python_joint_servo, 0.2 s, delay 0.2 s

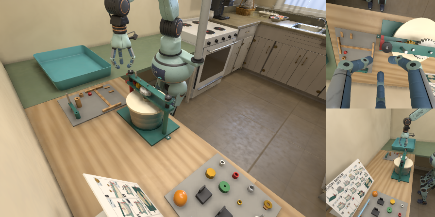R joints -17 16 104 -2 54 -50, 443 137 287, 0 0 -100, 36 93 0, 41, tips 0 -29 146, 25 14 147, -24 14 146. Torso joints 306. Base. Camera 828 817 661, -55 -53 -64, -74 67 7
arm.servo_j([-0.303, 0.285, 1.814, -0.036, 0.947, -0.878])
arm.gripper.move(0.041)
arm.move_thumb(0.000, -0.029, 0.146)
arm.move_index(0.025, 0.014, 0.147)
arm.move_middle(-0.024, 0.014, 0.146)
torso.move(0.306)
base.move(0.000, 0.000, 0.000)

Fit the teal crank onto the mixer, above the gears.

arm.servo_j([-0.231, 0.432, 1.635, -0.027, 0.981, -0.308])
